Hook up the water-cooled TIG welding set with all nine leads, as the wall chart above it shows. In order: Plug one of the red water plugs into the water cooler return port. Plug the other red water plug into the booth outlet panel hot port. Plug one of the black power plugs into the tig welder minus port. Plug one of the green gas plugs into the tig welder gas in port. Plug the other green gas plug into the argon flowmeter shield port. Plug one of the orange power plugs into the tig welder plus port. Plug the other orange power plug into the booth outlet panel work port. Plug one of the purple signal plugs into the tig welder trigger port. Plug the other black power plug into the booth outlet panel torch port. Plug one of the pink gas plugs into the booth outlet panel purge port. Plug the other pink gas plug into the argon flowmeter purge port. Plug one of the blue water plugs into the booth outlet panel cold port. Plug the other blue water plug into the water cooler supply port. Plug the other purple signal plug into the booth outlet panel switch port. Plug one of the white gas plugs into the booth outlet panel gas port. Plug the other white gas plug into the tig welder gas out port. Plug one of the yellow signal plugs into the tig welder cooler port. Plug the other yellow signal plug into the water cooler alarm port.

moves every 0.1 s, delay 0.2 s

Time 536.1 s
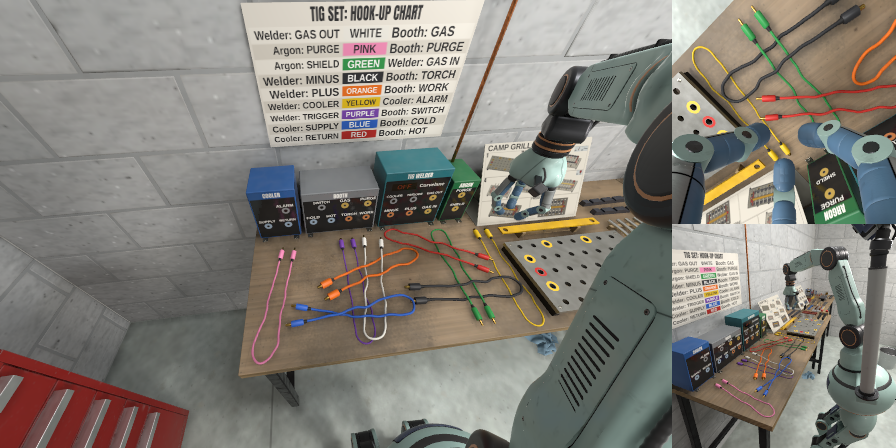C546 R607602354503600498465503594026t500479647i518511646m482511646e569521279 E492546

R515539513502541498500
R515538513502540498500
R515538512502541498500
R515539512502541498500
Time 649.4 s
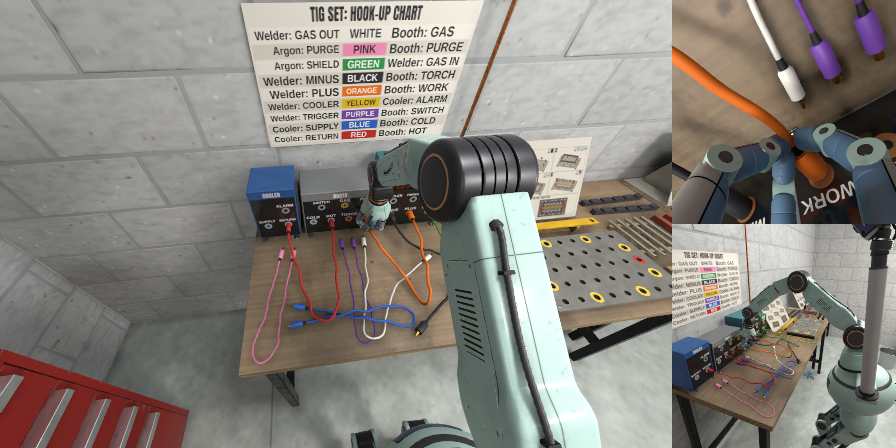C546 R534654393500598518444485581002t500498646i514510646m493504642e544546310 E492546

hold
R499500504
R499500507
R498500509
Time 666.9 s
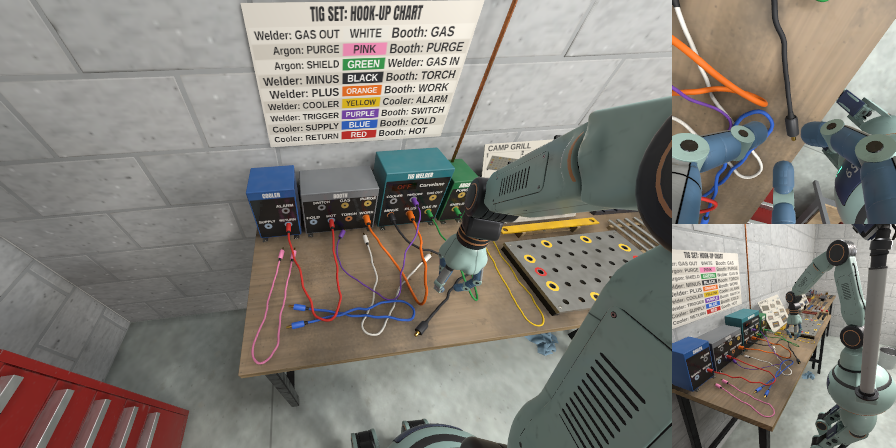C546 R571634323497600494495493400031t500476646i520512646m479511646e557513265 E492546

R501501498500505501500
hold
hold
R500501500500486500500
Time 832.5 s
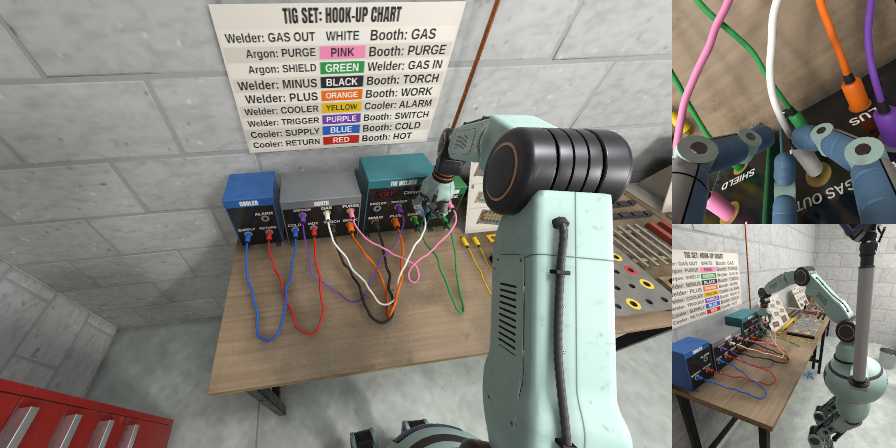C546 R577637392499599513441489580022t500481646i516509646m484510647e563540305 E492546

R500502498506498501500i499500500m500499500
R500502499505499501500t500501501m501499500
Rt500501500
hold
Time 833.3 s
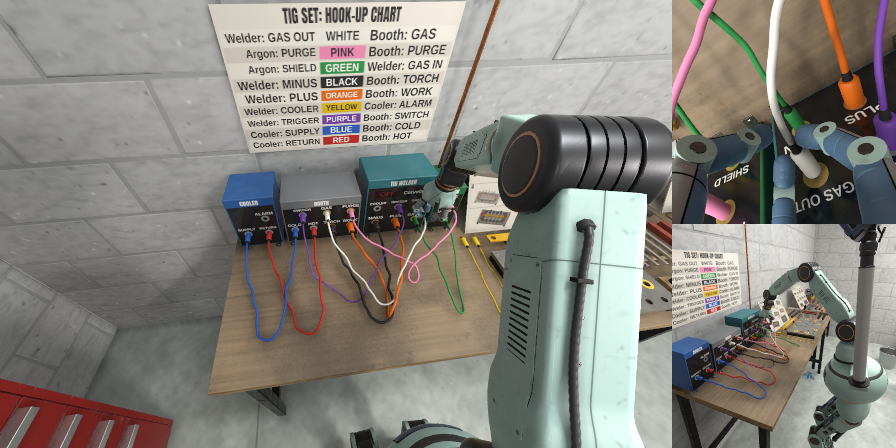C546 R576638391497597524439479577019t500482647i515509647m485509647e563537302 E492546

Rt500505500i499500500m501501499
Rt500505500
Rt500505500
R500499499t500505500
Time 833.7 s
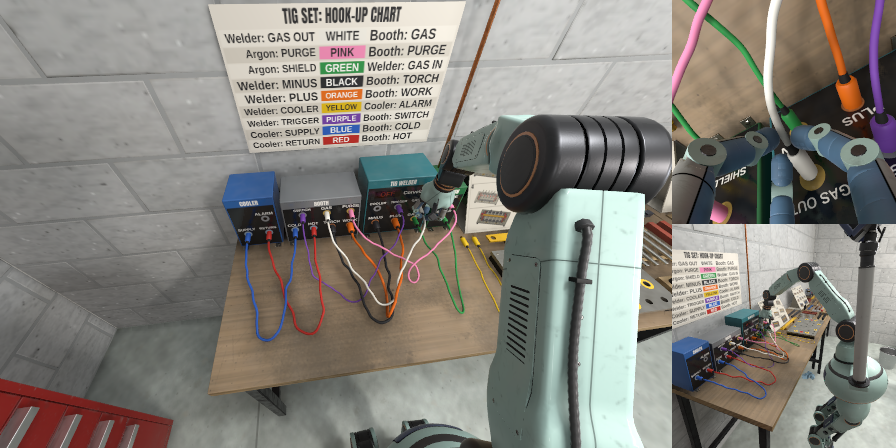C546 R576638391497597524439479577013t500489647i513508647m484507647e563537302 E492546

R501497499t500506500
Rt500506499
Rt500507499
Rt500503499i497497499m503499499
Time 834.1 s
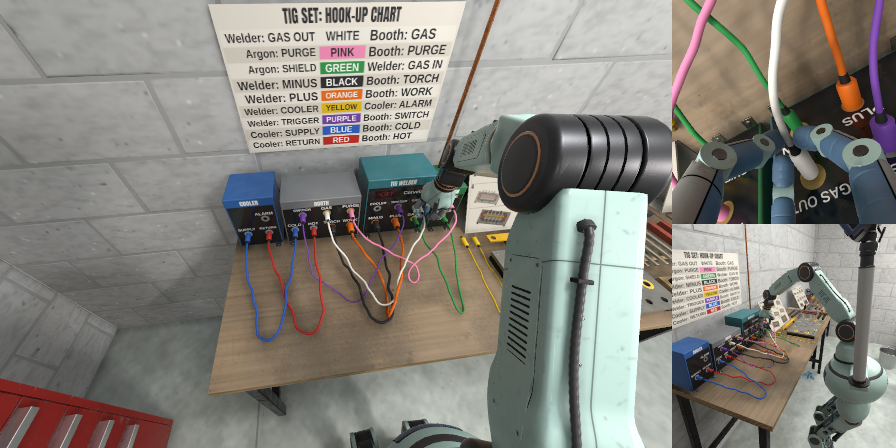C546 R576638391497597524439480577011t500494648i514509648m484509647e563536302 E492546

Rt500512493i485490491m515492492
R499500501501500500500t500517489i478486486m521488487
R499500503t500514491i483488489m516491491
R499499506t500515491i481487488m512494493
R499500509t500518489i478485485m514493491
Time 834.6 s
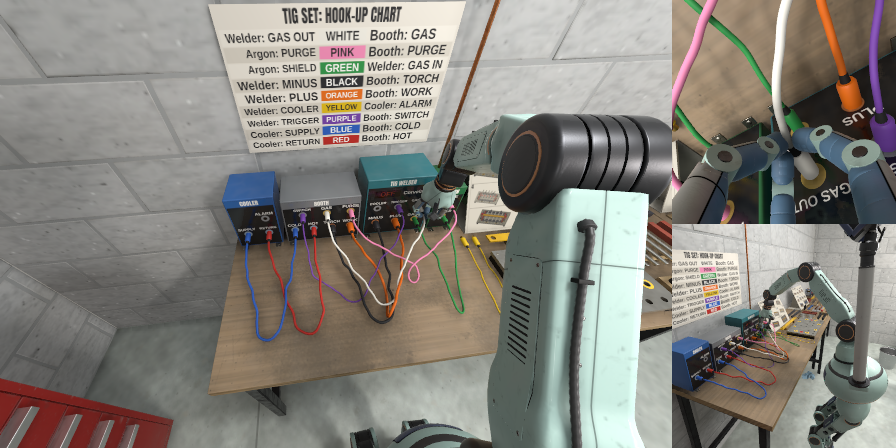C546 R576638391497597524439479577001t500496646i511509647m493503642e563536302 E492546

R499500510t500521487i475484482m517492489
R499500512t500524484i472483479m519491486
R499500513t500526482i470482475m522490483
R498500513t500527481i469482474m523489482
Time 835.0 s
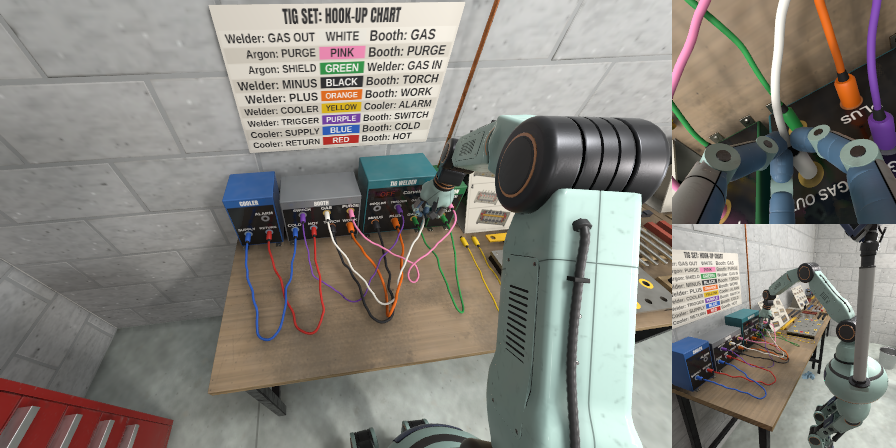C546 R576638393497597523439480577001t500494647i512507647m494501642e563538304 E492546

R498499514501500500500
hold
Rt500529480
R499500506
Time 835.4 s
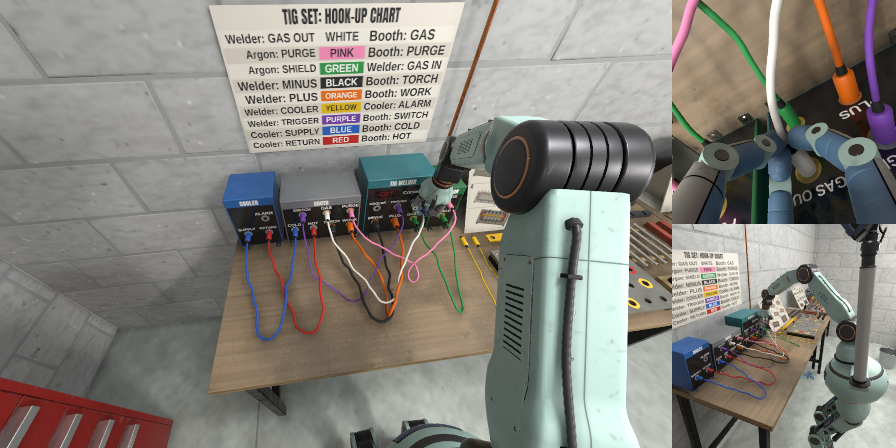C546 R575637395497597522439480577001t500492648i512504646m494499642e563539306 E492546

R500500500
R500501498
R500500498
R500500498
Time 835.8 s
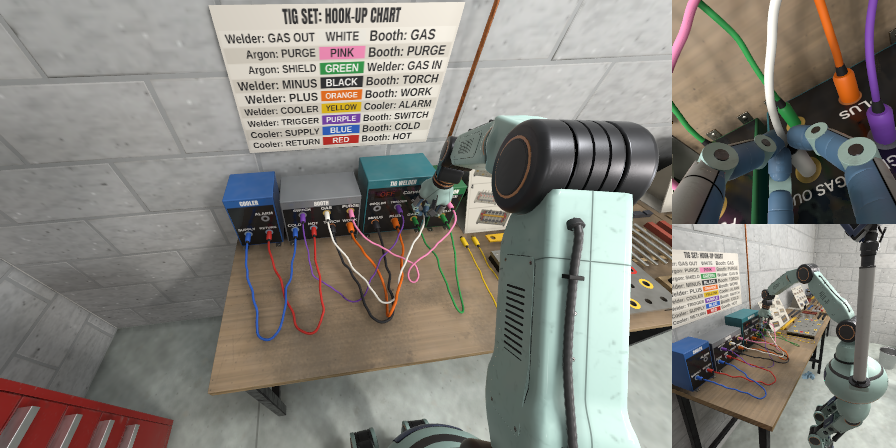C546 R576638393497597524439480577001t500494647i512505646m494500642e563538303 E492546

hold
Rt500525483i471484478m520491485
Rt500526482i470484476m521490483
Rt500524484i473485480m519492486
R500500500t500515489i480489486m512496492
Rt500498497i494498496m499503501
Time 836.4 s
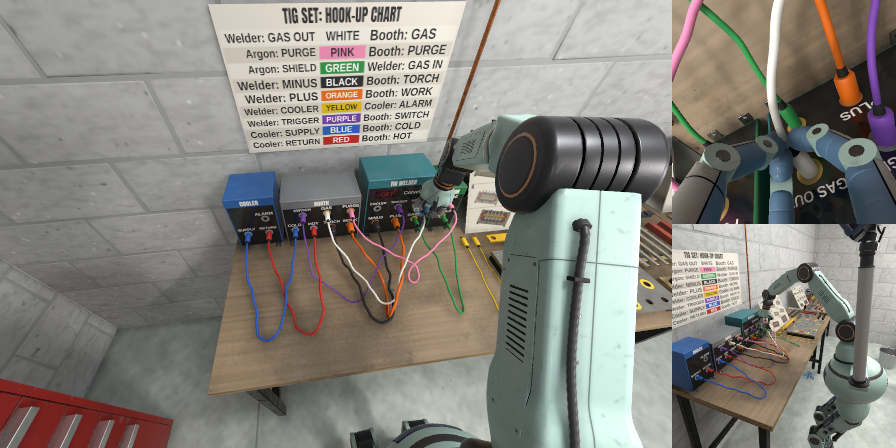C546 R576638393497597524439479577001t500494647i512506646m494501642e563537302 E492546

Rt500486499i505504500m489509504
Rt500484500i507506501m487510505
Rt500485500i507506501m487511505
Rt500493501i505503501m490510504
Rt500499500i501501500m495505502
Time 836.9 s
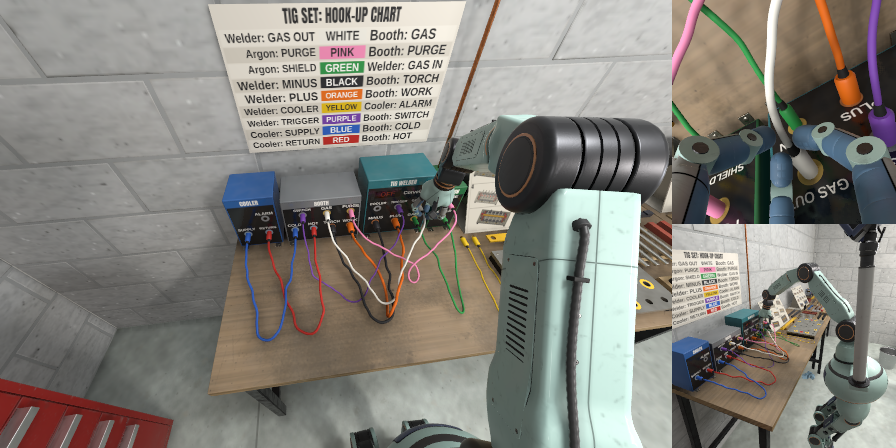C546 R576638393497597524439479577024t500479646i517510646m483508646e563537303 E492546

Rt500502500m501500500
Rt500502500
R500500498i499499500m503497499
R500498496
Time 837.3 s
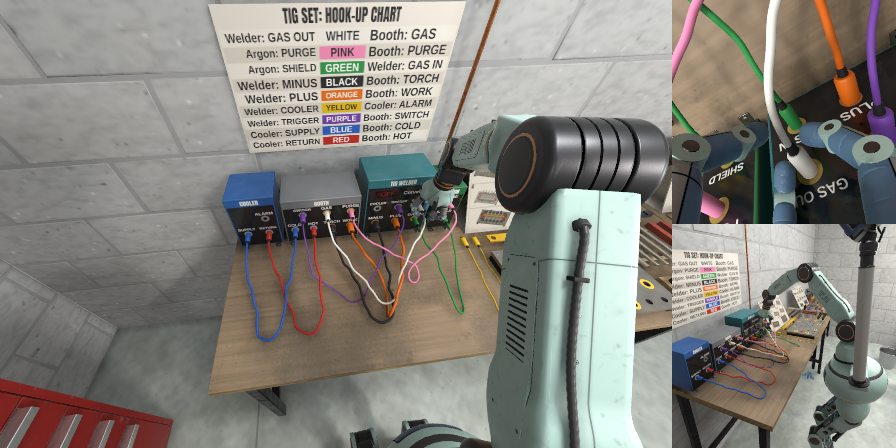C546 R576638393497597524439479577028t500478646i519511647m480512647e563537303 E492546

R501496494
R501491492
R503487491
R510482488499500500500
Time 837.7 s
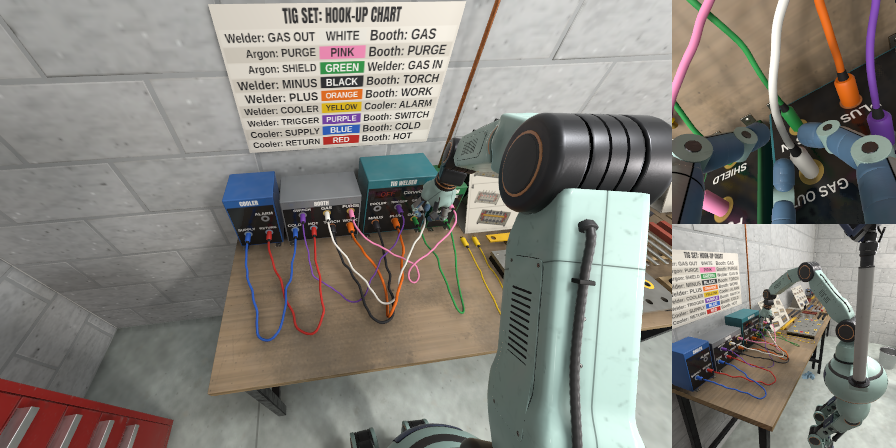C546 R576635390497597524439479577026t500479646i518510647m481511647e563535300 E492546

R520481485497500500500
R536490487494501499500
R548500491492501499500
R554507493491501499500
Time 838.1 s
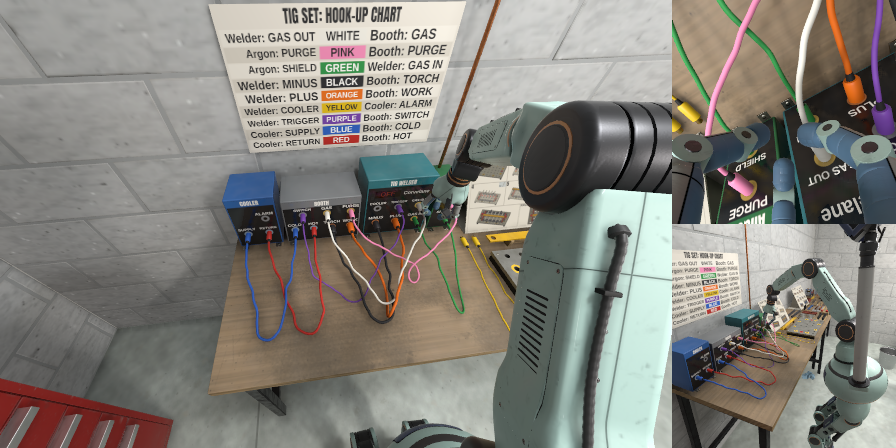C546 R585629385498598520439482578026t500479646i518510647m482510647e566532297 E492546

R554508493491501499500
R552510493491502499500
R549515494492502499500
R535531496495501499500
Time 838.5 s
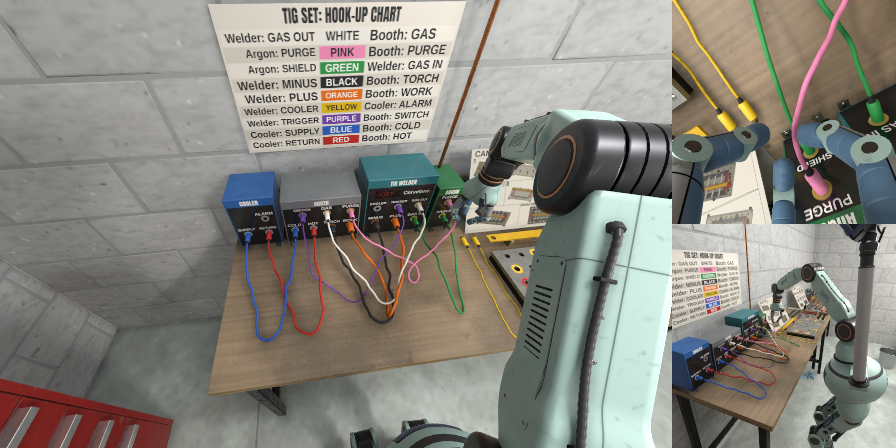C546 R611633381499600506441495581026t500479646i518510647m482510647e577540302 E492546

R518544498498500499500
R506543499499500499500
R501535499
R499525500
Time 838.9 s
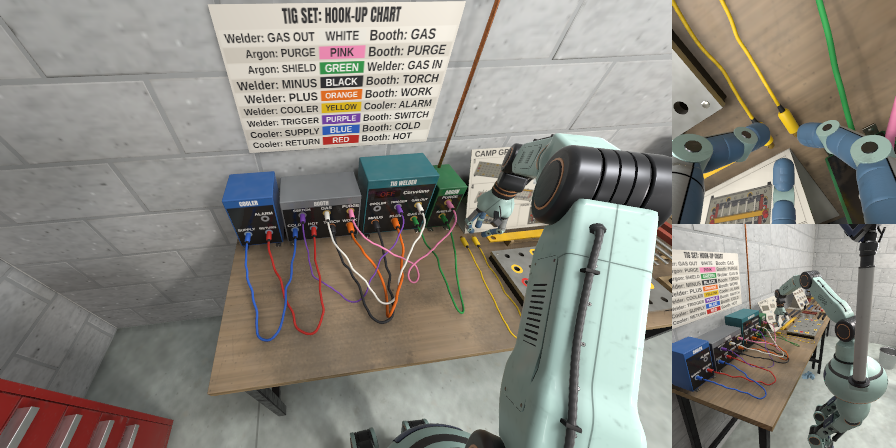C546 R618648380499600502442498581026t500479646i518510647m482510647e583550308 E492546

R499515500
R500507500
hold
hold
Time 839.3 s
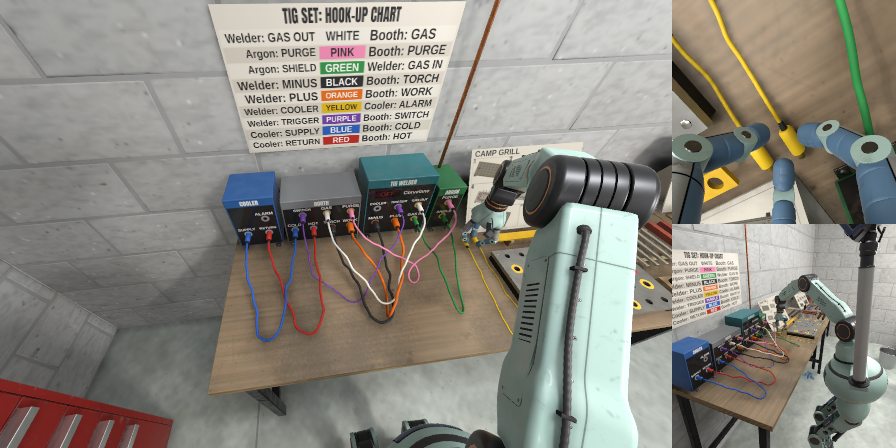C546 R618656380500600502442498581026t500479646i518510647m482510647e584554310 E492546

hold
R504510500
R509521500
R508525500
R503522500
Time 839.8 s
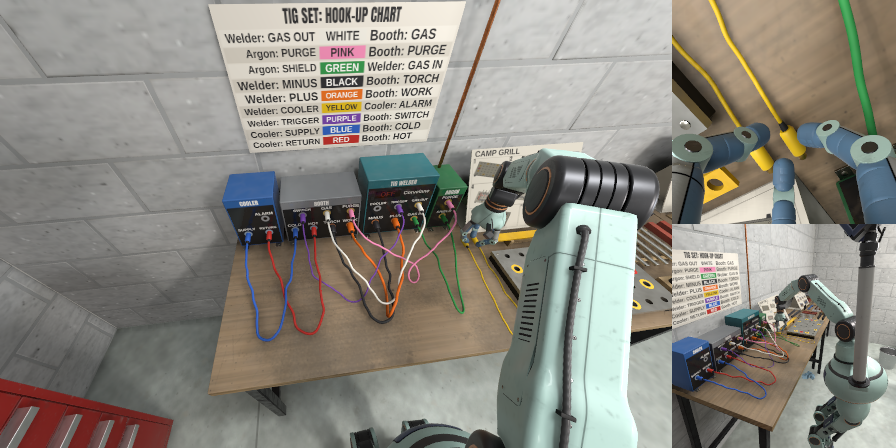C546 R619658380500600502442498581026t500479646i518510647m482510647e586556311 E492546

R500515500
R500509500
hold
hold
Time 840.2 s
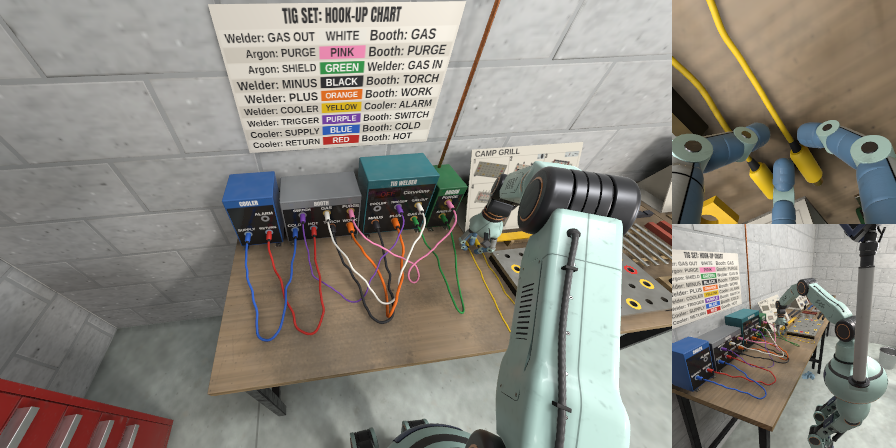C546 R621667380500600502442498581026t500479646i518510647m482510647e587560313 E492546

R500500500
hold
Rt500505500i496498500m505498500
R499501499502500500500
R499501497503500500500i496498500m505498500
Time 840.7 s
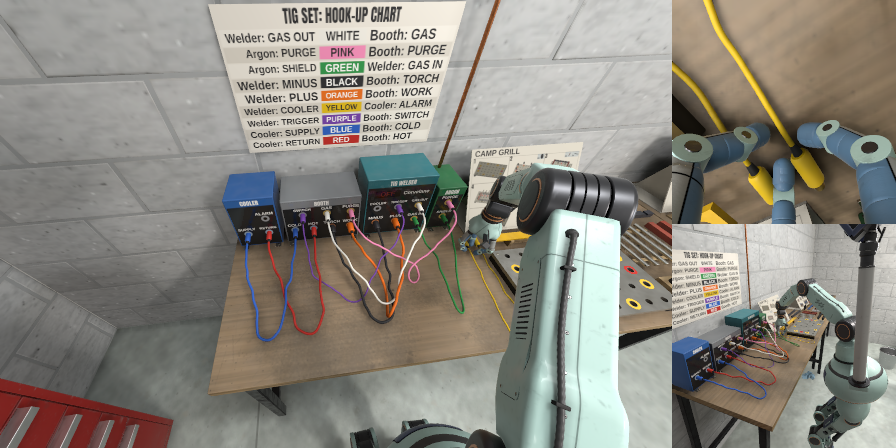C546 R621667380500600502442498581025t500480646i518510647m482510647e587560313 E492546

R499502497505500500500t500504500i495497500m505497500
R499502499506500501500t500504501m505497500
R499502499505501501500i496497500m505497500
R499503499504501500500t500504500i495497499m505497499
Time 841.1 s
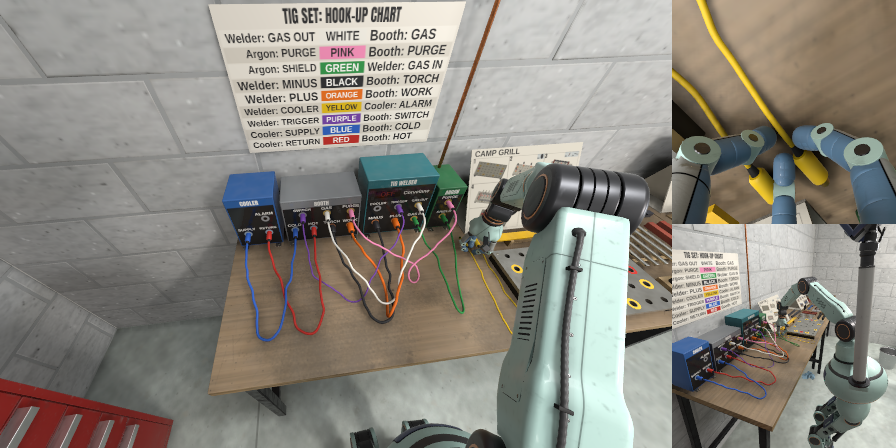C546 R620667379499600509442493581013t500486646i513508647m488507647e587557311 E492546

Rt500505500i499499499m505497499
Rt500505500m505497500
Rt500505500m505498500
Rt500505500m506498499
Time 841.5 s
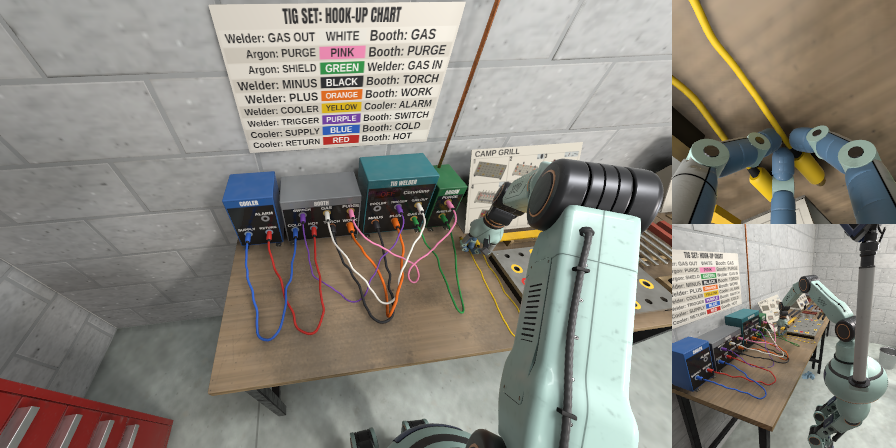C546 R620667379500599512442490581006t500491647i512508647m492504647e586555310 E492546

Rt500505500m507497499
Rt500505500m507497499
Rt500506499
Rt500507497i492494496m510494494
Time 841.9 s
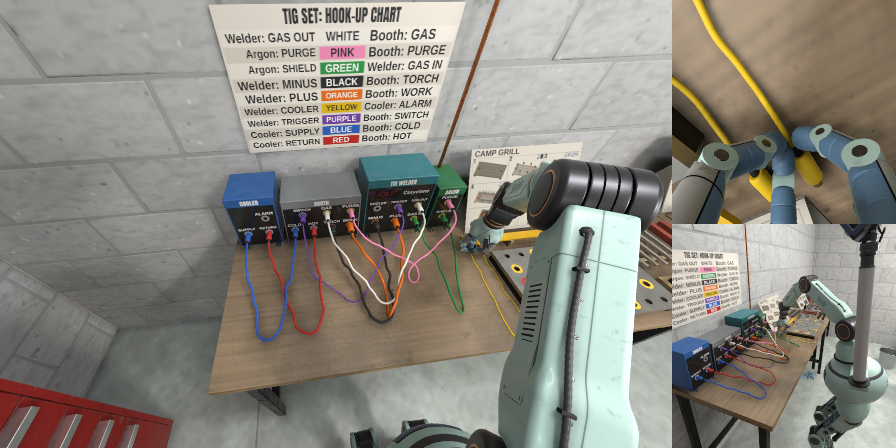C546 R620667379500599512442490581003t500494648i513509648m494504649e586555310 E492546

Rt500517490i479487487m523486483
Rt500526482i469481476m533480470
R499503501t500528480i467480473m536479466
R499496501500500501500
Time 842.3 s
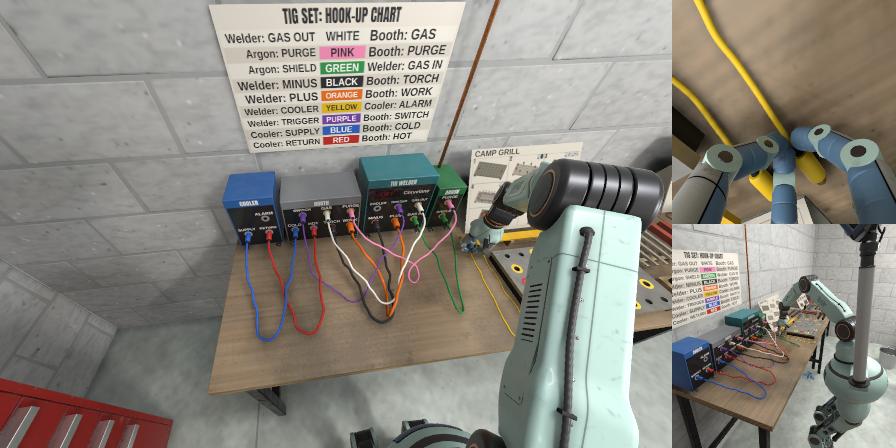C546 R620667379500599512442490581000t500495647i511507647m495503649e586555310 E492546

R499487501
R500483500
R500485500t500525482i471482476m534480469
R500492500t500520488i477486484m527484478
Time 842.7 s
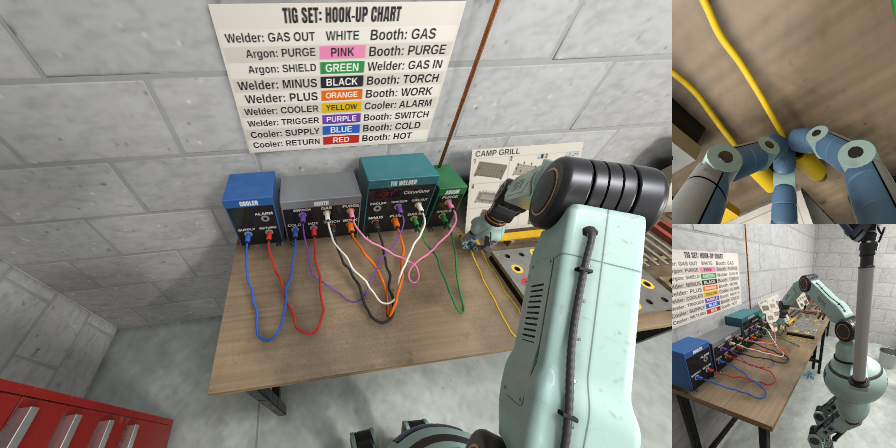C546 R620663379499599512442489581000t500496647i510507646m495503649e586553308 E492546

Rt500514492i484490490m520488486
R500499500
hold
hold
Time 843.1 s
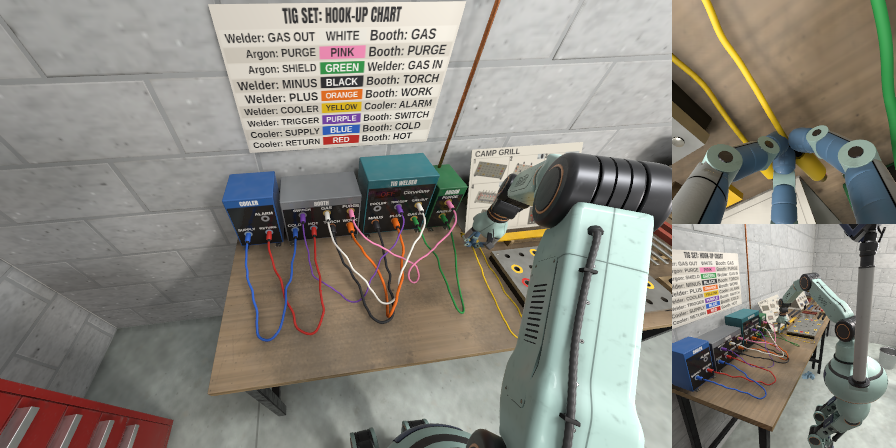C546 R620661379499599512442490581000t500495647i511507647m494503649e585551308 E492546

hold
R500489494
R500476486
R500463479
R499456475
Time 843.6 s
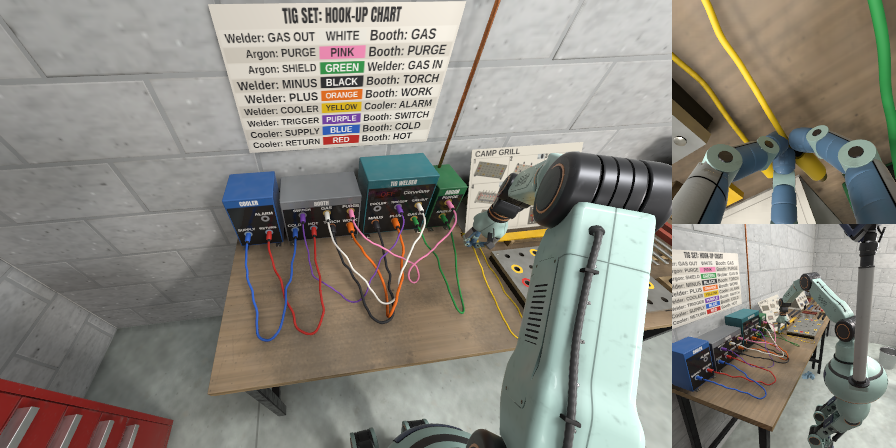C546 R620657377499599512442489581000t500495647i511507647m494503649e584547305 E492546

R499453473t500515491i482489489m522487484
R497455472t500518489i479487486m525485481
R495456472t500520487i476486483m528484477
R494456470t500523485i473484480m531482474
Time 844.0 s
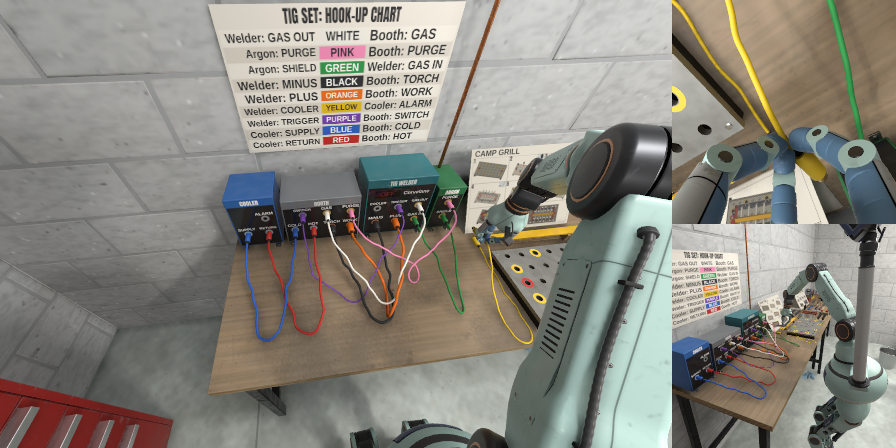C546 R619639366499599513442489581000t500495647i511507647m494503649e580532293 E492546

R492458468t500525483i471483477m533481470
R489460467t500527480i469481473m536479466
R487461466
R485462464
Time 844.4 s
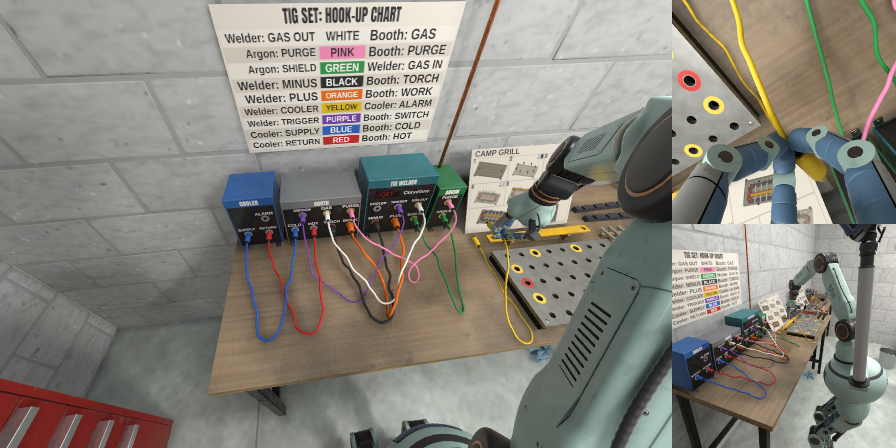C546 R616620353499599513442489581000t500496647i510506646m494503649e572520278 E492546

R483464464t500524483i472484478m532481471
R482465463t500520487i477486483m528483477
R481466462t500516491i482489488m524486483
R480467462499501500500t500512493i487492492m519489487
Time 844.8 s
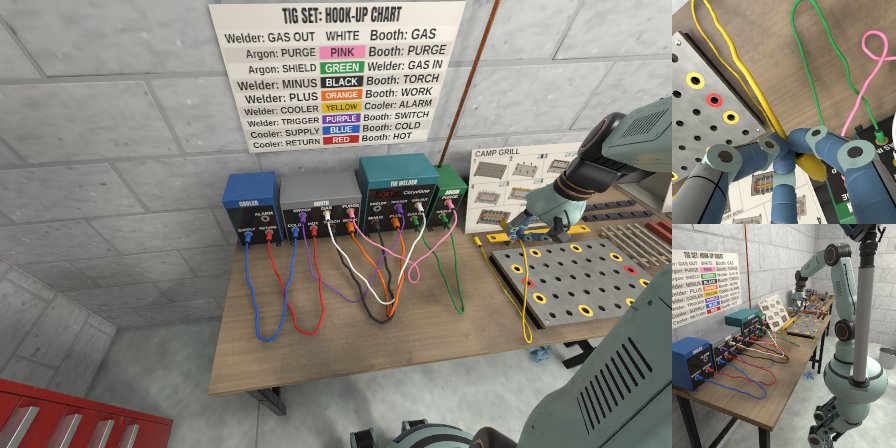C546 R609604338499599513442489581000t500496647i510506646m494504649e562512261 E492546

R478467463t500508496i492495496m513492492
R475468465t500507496i493495496m512493493
R467474472i492495496
R460481481499501501500t500509496i490494495m513492492
